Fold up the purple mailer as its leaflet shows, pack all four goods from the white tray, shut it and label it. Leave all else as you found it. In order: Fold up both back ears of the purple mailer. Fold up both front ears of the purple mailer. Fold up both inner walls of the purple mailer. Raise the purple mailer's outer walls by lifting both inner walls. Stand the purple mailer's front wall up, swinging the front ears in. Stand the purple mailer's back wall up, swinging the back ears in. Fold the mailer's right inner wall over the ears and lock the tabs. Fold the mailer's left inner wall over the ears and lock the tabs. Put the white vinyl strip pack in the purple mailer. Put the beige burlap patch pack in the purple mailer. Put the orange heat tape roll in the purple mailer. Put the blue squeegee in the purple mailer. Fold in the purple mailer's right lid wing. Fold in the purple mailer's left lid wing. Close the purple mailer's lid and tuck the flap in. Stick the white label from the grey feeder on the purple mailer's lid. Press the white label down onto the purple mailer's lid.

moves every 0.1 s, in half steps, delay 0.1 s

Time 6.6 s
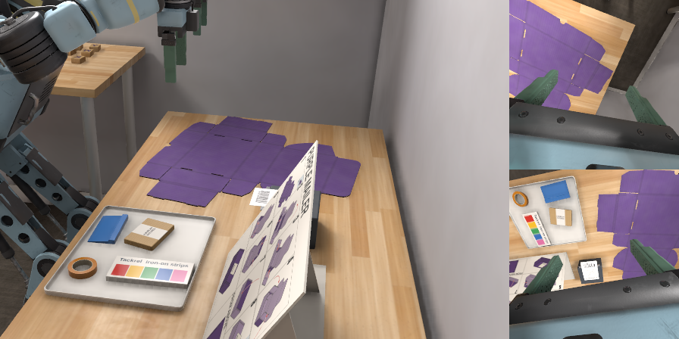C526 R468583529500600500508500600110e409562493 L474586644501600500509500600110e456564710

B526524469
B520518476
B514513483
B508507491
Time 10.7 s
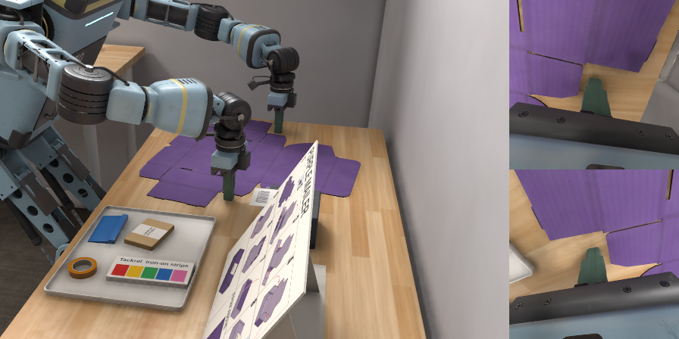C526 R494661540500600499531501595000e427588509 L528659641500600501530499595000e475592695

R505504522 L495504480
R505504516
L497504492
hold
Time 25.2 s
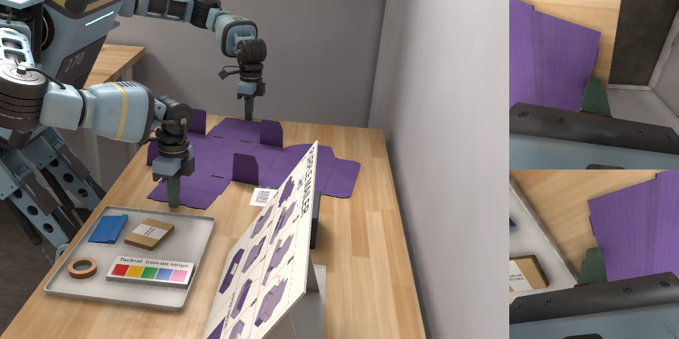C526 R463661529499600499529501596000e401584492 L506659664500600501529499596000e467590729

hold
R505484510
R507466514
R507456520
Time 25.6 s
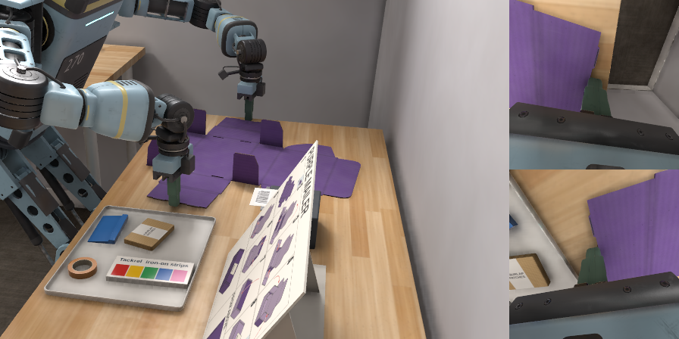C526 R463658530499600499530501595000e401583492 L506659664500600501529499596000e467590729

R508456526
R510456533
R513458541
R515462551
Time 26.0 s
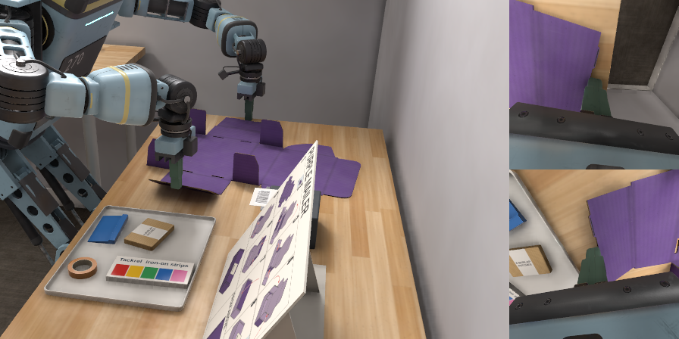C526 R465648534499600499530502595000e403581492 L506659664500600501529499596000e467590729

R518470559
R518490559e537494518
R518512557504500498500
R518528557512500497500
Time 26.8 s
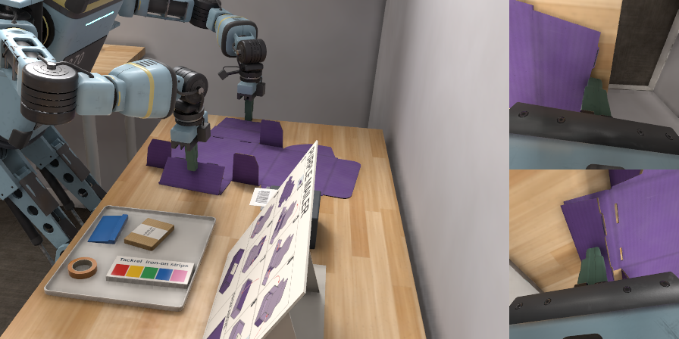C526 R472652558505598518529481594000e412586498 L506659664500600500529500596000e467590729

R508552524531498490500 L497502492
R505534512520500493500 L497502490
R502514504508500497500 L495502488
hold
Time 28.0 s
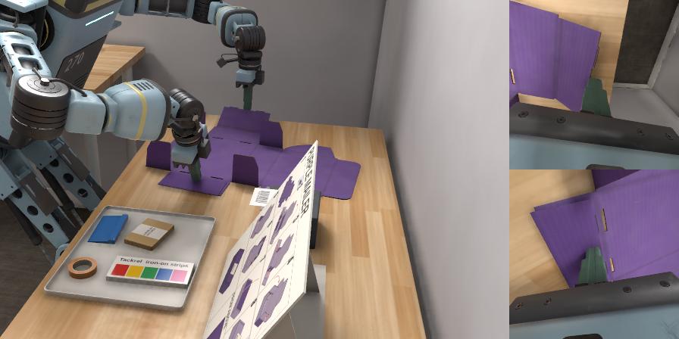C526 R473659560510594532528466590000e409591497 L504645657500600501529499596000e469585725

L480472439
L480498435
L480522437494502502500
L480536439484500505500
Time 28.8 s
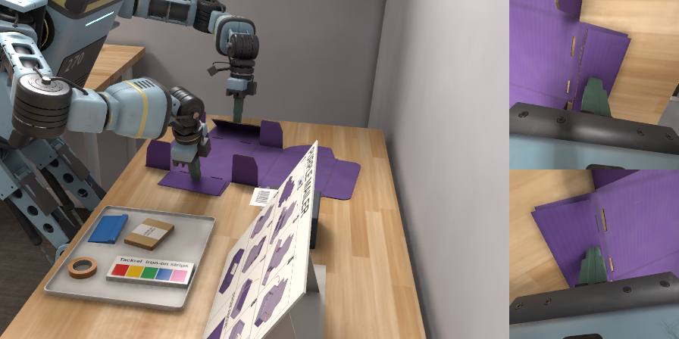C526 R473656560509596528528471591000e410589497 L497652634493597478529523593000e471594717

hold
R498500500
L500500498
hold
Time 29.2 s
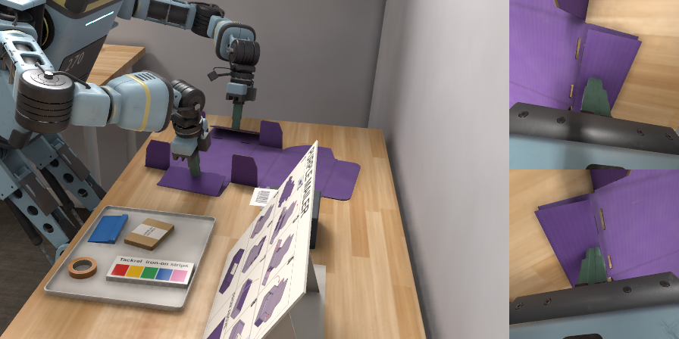C526 R473655560508596526529473592000e411588497 L496654633492596474529527592000e470595717

R500496494498500502540 L502496506502500498540
R492478474484500507540 L512480531516500495540
R485462451471500510540 L520464559530500492540
R478460431467500510528 L525460577533500490534
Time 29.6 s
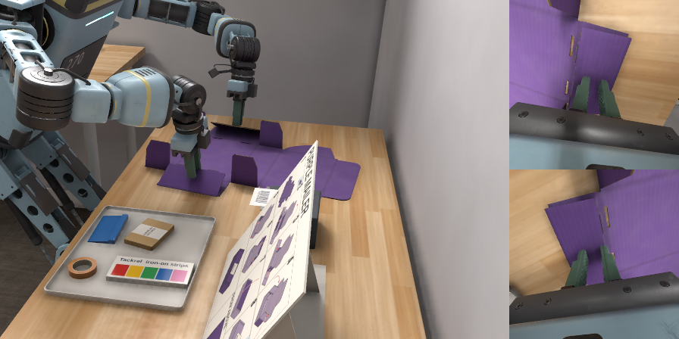C526 R471651555504599515529484594037e411585497 L499649639495599485530516594031e471591718

R475466421470502508500 L525464581529500490500
R478464435482500505500 L520464563520500495500
R487460459490500505500 L512460537e499468516
R497460488e500474498 L503460510504500500500
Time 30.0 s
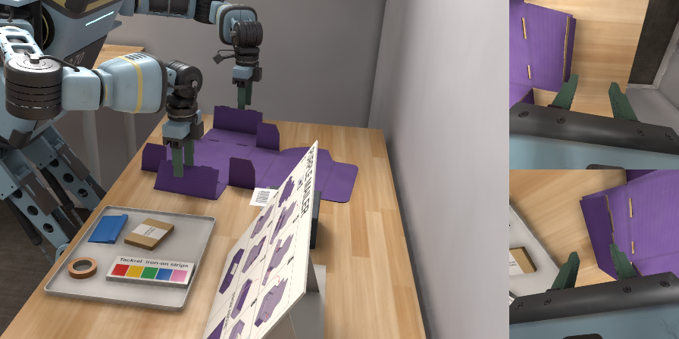C526 R467643541500600501530499595050e407580494 L503641652500600499530501595050e470584723

R505464512e512478505 L495464488
R508474528 L492474472
R508494532 L492494466
R508520526 L492522474
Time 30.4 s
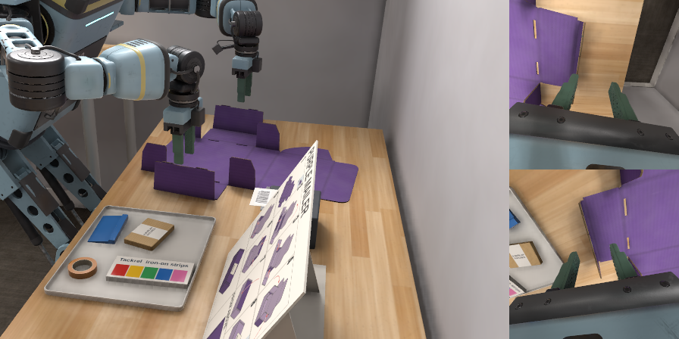C526 R468638546500600500530500595050e411577496 L501636648500600500530500595050e472581719

R507544516500500500474 L495544486500500500474
R505560508 L497560492
R502560506 L498558494
R500538504 L498536496
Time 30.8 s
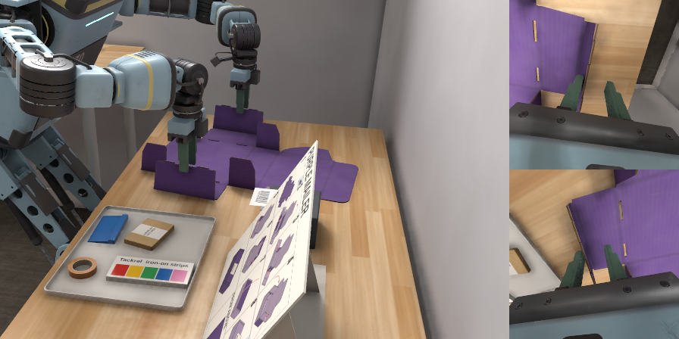C526 R469649548499600500530500595024e413582498 L501647645500600500530500595024e472586717

L500512500
hold
R500500500500500500476 L500500500500500500476
hold
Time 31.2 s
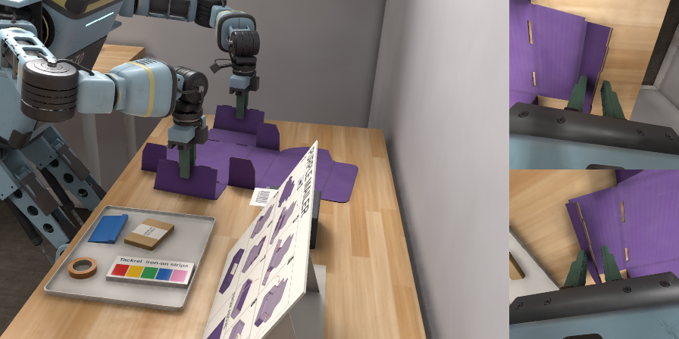C526 R469650549500600500530500595023e413583498 L501648645500600500530500595013e472587716

hold
hold
hold
hold
R502500502502500500540 L498512504502500500540
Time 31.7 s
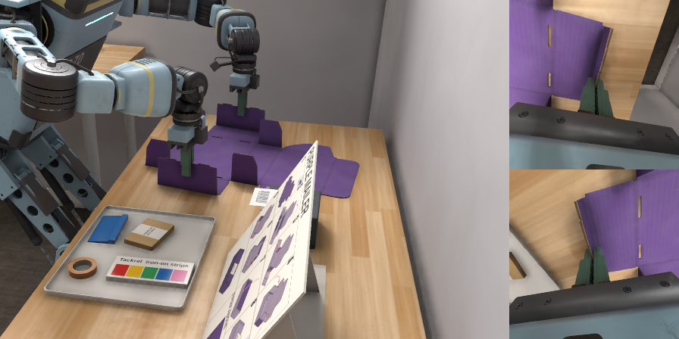C526 R469650548499600499530501596002e413583498 L501647645500600500530500595002e472586716

R502500502502500498540 L498512504500500500540
R500500500502502500538 L500510502500500500540
R500500500500502500500 L502498500500500500530
hold
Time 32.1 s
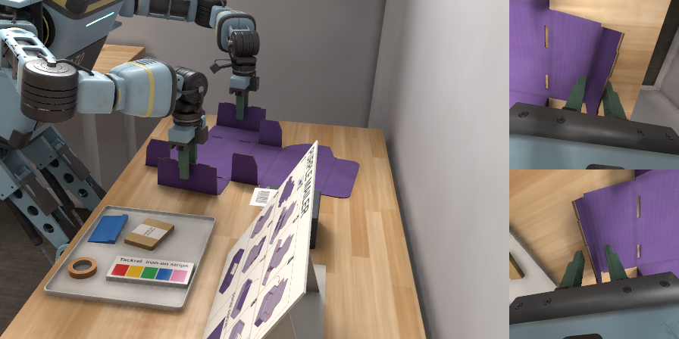C526 R469650549500600500530500595048e413583498 L501649645500600500530500595042e472587717

hold
R500494500 L500494500
R498470500 L500470500
R498446500e498470496 L500448500
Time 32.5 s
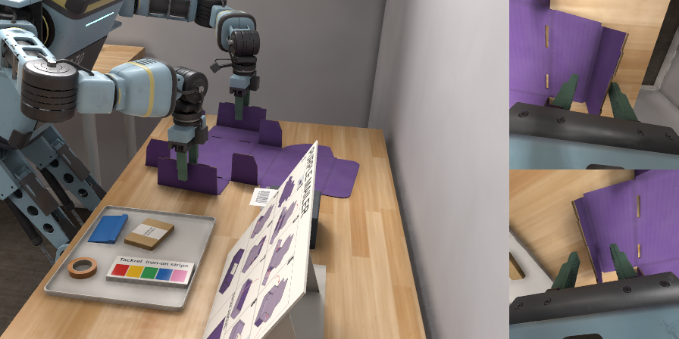C526 R469649548500600500530500595050e413582498 L501647645500600500530500595050e472586717

R500436500 L500438500
R500442500 L500442500
R500466500 L500464500
hold
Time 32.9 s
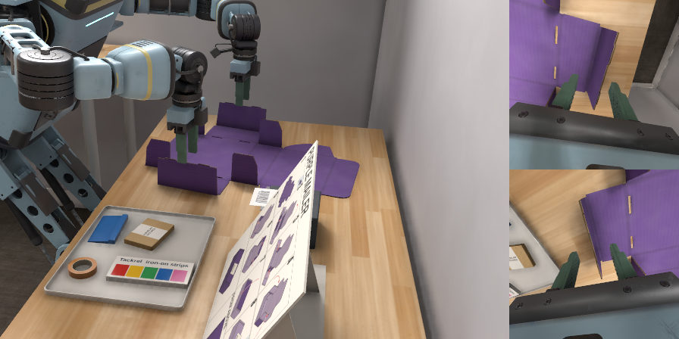C526 R469637548500600500530500595050e413577497 L501635645500600500530500595050e473581717

hold
L500502500
R496506494500498500500 L496508502
R493516490 L494518504
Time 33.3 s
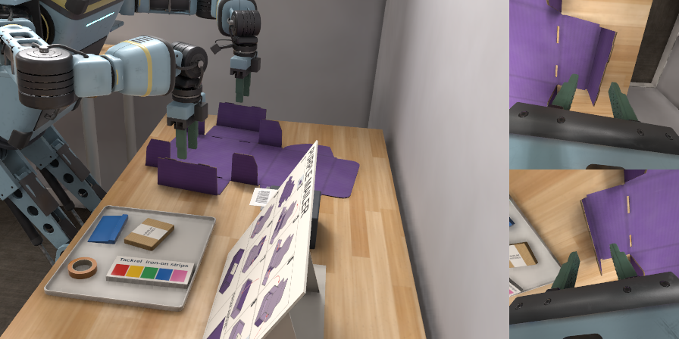C526 R469637548500600500530500595050e412577497 L500635646500600500530500595050e472581718

R496532494 L496534502
R500548500500500500474 L498548498500498500474
R502556504 L498554496
R502554506 L498552496
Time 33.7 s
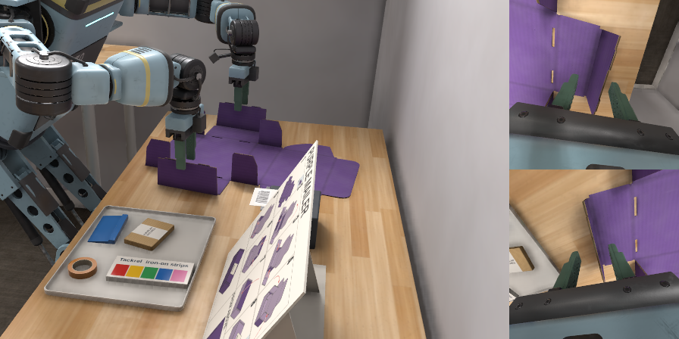C526 R469646548500600500529500596032e412581497 L500644645500600500529500596036e472586717

R500534504 L500532496
hold
hold
R500500500500500500476 L500500500500500500476
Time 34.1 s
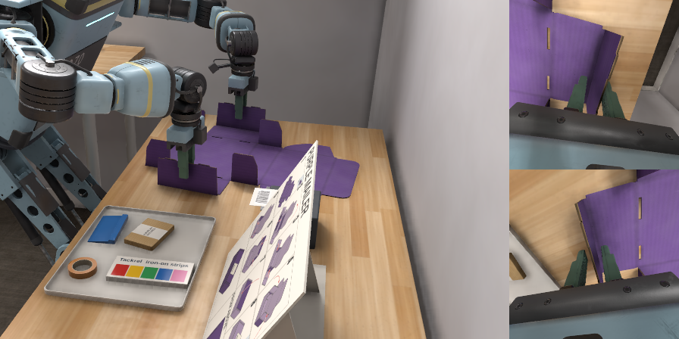C526 R469650548500600500529500596024e413583497 L500648645500600500529500596024e472588717

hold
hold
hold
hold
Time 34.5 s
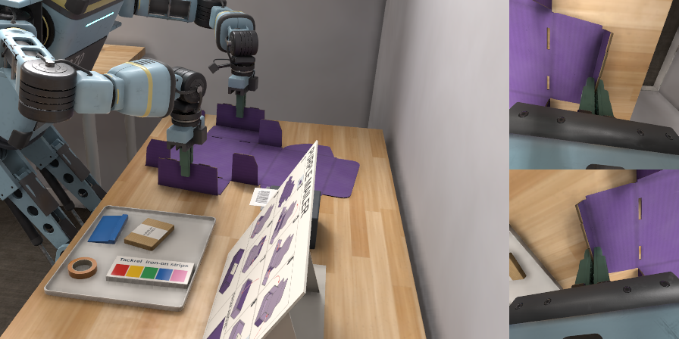C526 R469650548500600500529500596002e413583497 L500648645500600500529500596002e472588717

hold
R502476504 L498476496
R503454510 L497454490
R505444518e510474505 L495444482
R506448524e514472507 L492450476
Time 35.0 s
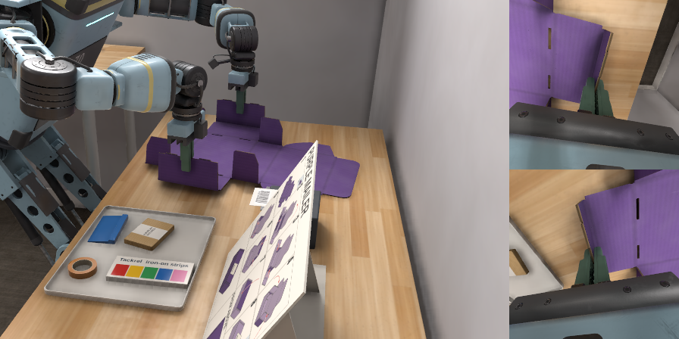C526 R469644549500600499529501596007e414580498 L499642644500600501529500596002e473584715

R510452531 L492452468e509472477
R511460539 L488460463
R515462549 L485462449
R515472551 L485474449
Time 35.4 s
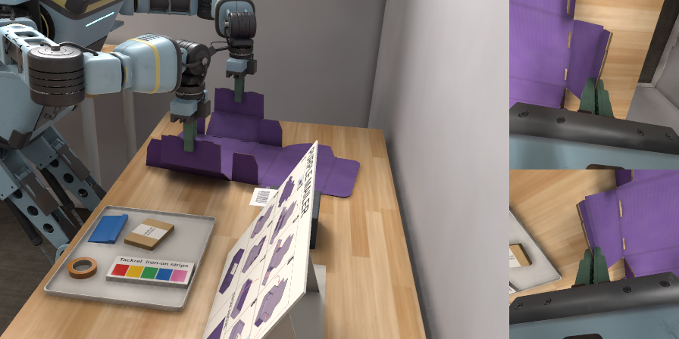C526 R471634555499600498529502596002e419575502 L497632638500600502529498596002e475579709

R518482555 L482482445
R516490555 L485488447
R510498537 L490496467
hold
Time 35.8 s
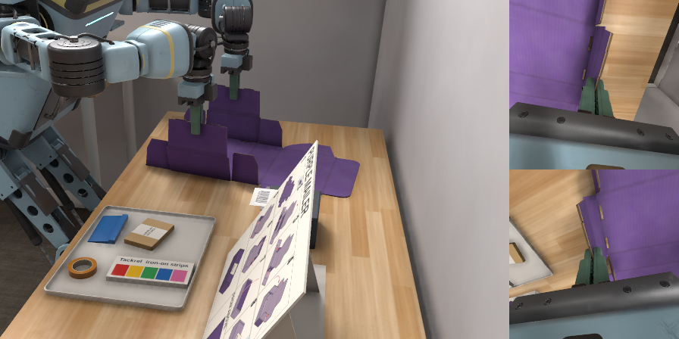C526 R474629566499600498529502596002e426574507 L494629627500600501529499596002e476578701

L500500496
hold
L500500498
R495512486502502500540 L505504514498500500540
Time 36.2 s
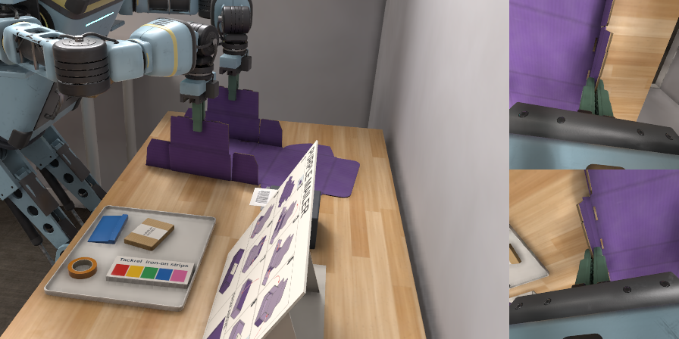C526 R474629566500600499529501596002e426574507 L494629627500600501530499596002e476578701

R487522455502502500540 L513514545498500500540
R482530439502500500540 L516524561500500500540
R485518449502500500540 L509522554500500500537
R490496467 L489514541
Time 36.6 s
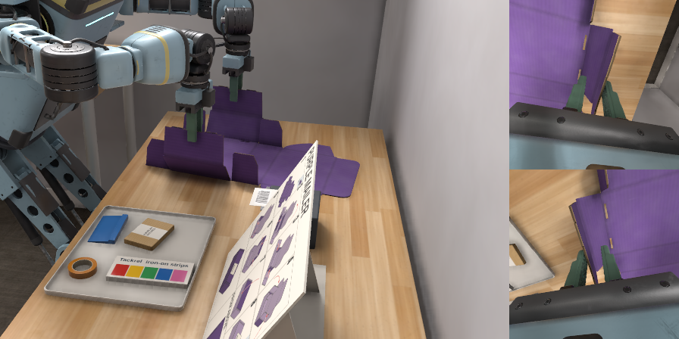C526 R472633557499600500529500596038e418576501 L496632636500600500530500595041e474580711

R495464484e487480491 L460500531
R498438496e498464500 L433486524
R498424502498498500500 L415478526
R503430510500490500524 L408478528500498500460
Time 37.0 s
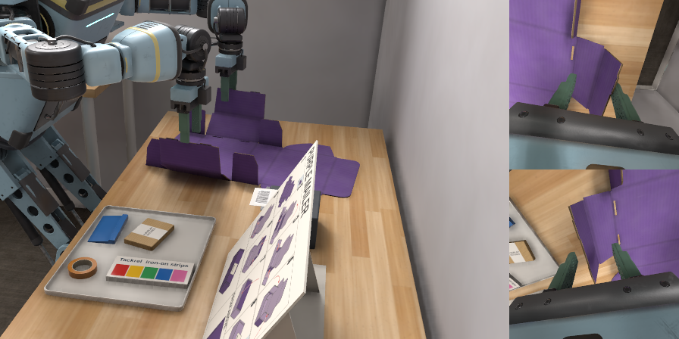C526 R471624554500600500529500596056e417570500 L486631642501600500530500595056e472579719

R508456526500476500500 L406484528502494502460
R515480545500458500500 L415488518500478502460e493490518
R520498567498440500500 L432498504500450502465
R525506579498428500500 L443506494500430502500
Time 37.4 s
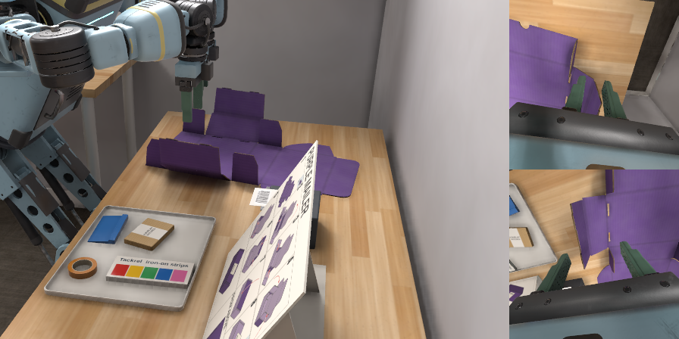C526 R473616561500600500506500600080e424568506 L467628647501600500518500598013e470578724

R525512581500422500500 L447510489500424502500
R523522575500420500500e547506549 L451512489500422502500
R518538561500422500500e539512544 L455516487502420502500
R515558547500424500500e528526532 L461526484502420502500
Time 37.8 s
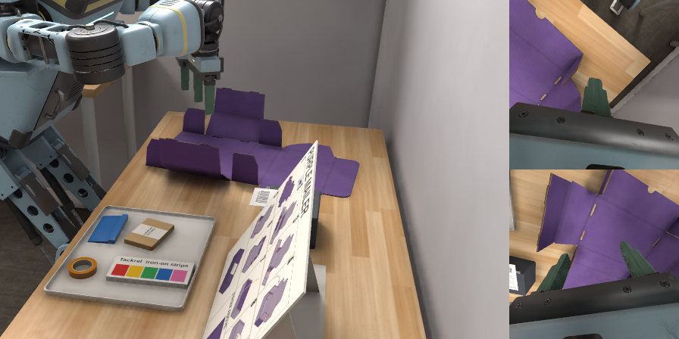C526 R478620578500600500450500587080e435570517 L456630645500600500462500592000e472580719

R512580533500422500500 L471538482500422500500
R510594523500424500500 L481548481500422500500
R505600518500430500500 L489558479500422500500e502536476
R505604514500448500500 L501566478500432500500e501538480
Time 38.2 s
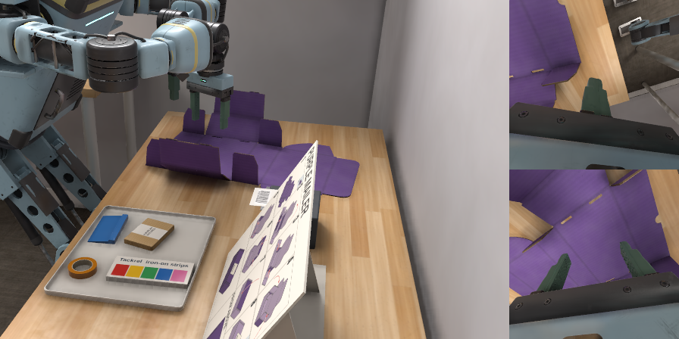C526 R480638585499600500411500546080e438580521 L451639641500600500417500556000e473587714

R504606506500474500500 L515576481500456500500
R500592502500492500500 L521568489500478500500
R500556500500498498500e498522504 L512536495500492500500
R500528500
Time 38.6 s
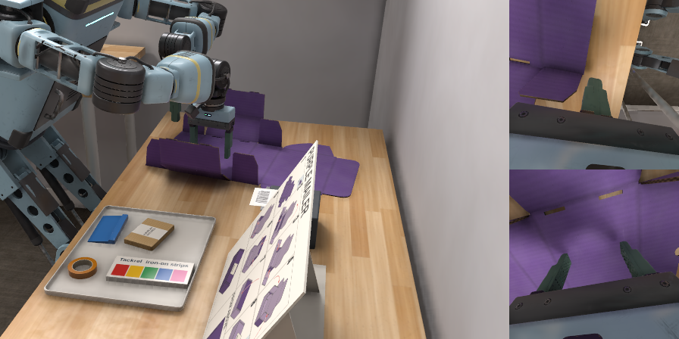C526 R480658586499600500404499529080e439589524 L454653637500600501405499530000e472594712

R500520500
R498518500 L500500500
R500516500
hold
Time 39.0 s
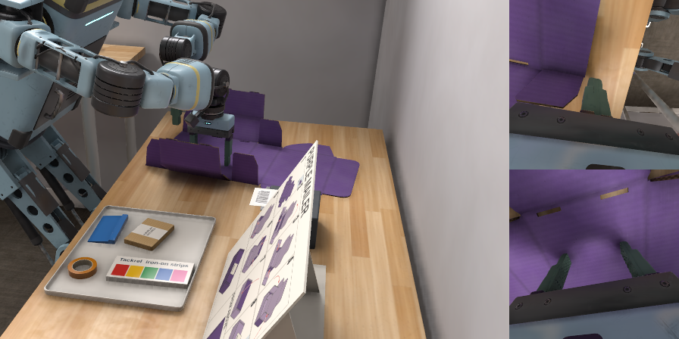C526 R481660586499600500404499529080e439590524 L453653637500600500405500530000e472594712

hold
L514488499500498500500
R500516500 L526476498
L532464496
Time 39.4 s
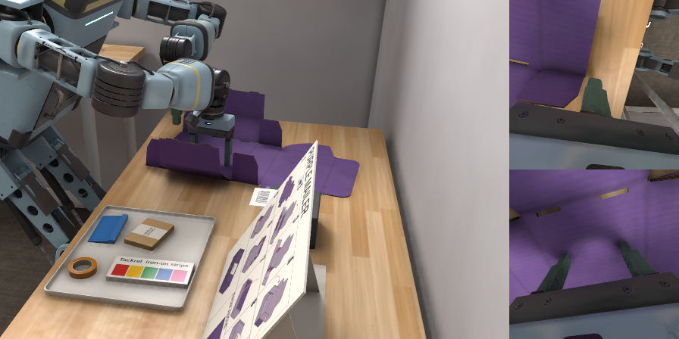C526 R481660586499600500404499529080e439590524 L455652637500600500404500529000e472592712

L532456494
L539456489
L547460487
L553468485
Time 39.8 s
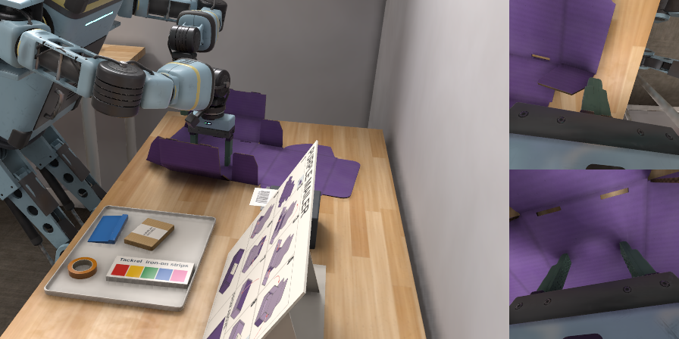C526 R481660586499600500404499529080e439590524 L462643636499600501404499529000e473587712

L557478482
L561492482
L565502482
L565516484
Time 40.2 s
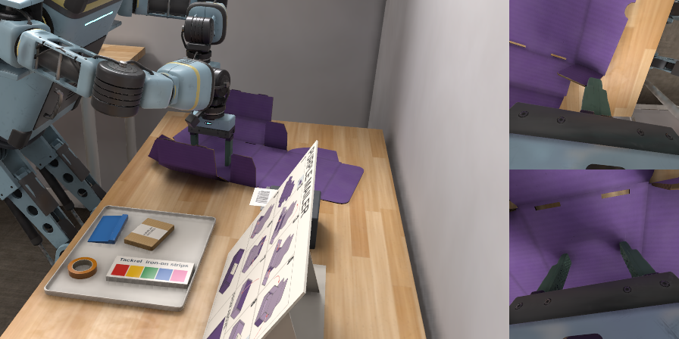C526 R481660586500600500404500529080e439590524 L472637632499600500404499529000e474584709

L561528484
L553540489500500500500
L542548491
L522544497
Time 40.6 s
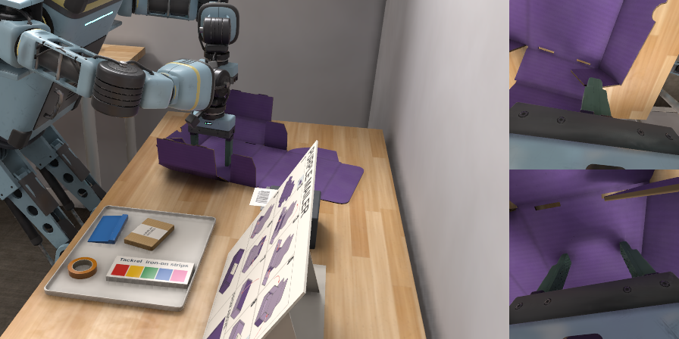C526 R481660586500600500404499529080e439590524 L485638629501600499404501528000e475585705

hold
L494536506
hold
L492534507502502504500
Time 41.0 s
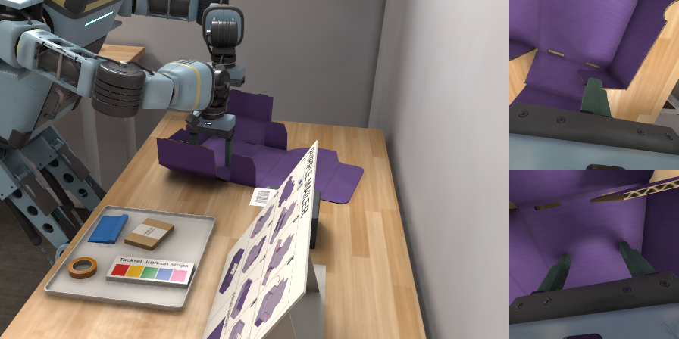C526 R481660586500600500404499529080e439590524 L487639628502600499404502528000e475585705

L494522502502508504500
L500514500502516504500
L510514495500514504500
L519516491500508502500
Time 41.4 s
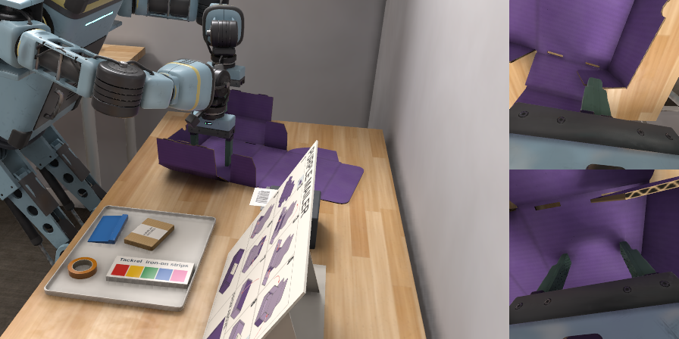C526 R481660586500600500404499529080e439590524 L488639628500600500406500535000e475585704

L525520488
L525522488
L521524491
L516524493
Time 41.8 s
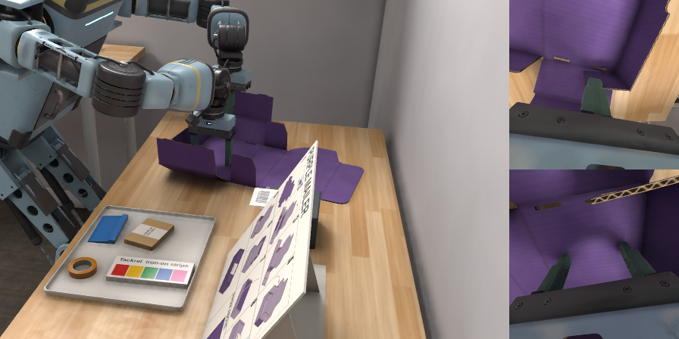C526 R481660586499600500404499529080e439590524 L492641625500600500407500537000e475586700

L508520495
hold
hold
R504472494500508500500 L496514502
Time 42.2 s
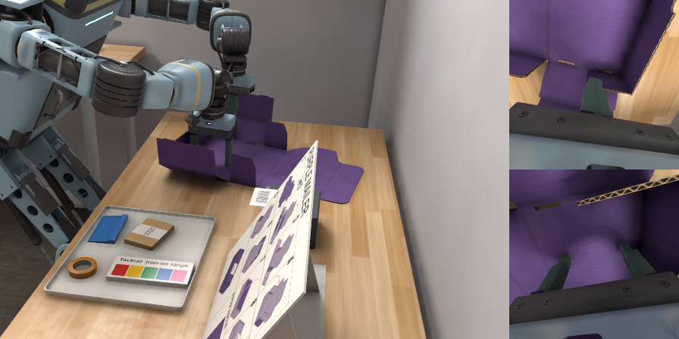C526 R481660586500600500404499529080e439590524 L494642625500600500407500537000e475586699

R511428489500514500500 L494514502
R515396491500512496500
R506398498500504498526e504444496
R494420502 Le500498500
